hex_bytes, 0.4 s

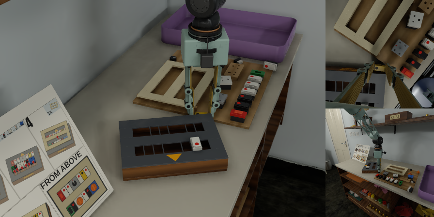R 105 709 1048, 0 100 0, 100 0 6, 45. Base. Camera 758, -1 56 83, 100 1 0

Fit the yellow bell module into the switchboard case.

7D27D35BA8007FC7ABCB6800800800
